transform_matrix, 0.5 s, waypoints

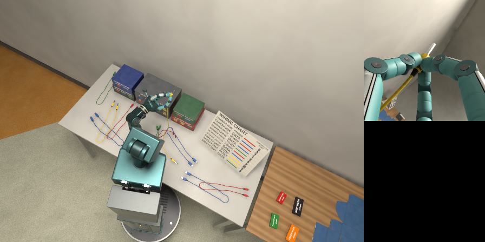R 468 -43 1346, 29 -77 57, -91 -3 42, 5, tips 0 -14 152, 3 2 147, -12 7 152. Base. Camera -265 -141 2449, 47 0 -88, 15 -99 8
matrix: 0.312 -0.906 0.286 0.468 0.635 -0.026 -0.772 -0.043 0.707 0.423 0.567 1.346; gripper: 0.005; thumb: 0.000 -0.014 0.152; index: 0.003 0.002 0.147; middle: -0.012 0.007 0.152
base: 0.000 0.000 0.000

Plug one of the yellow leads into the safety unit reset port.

matrix: 0.305 -0.911 0.278 0.461 0.652 -0.013 -0.758 -0.030 0.694 0.413 0.590 1.403; gripper: 0.000; thumb: 0.000 -0.005 0.147; index: 0.001 0.000 0.146; middle: 0.000 -0.001 0.145
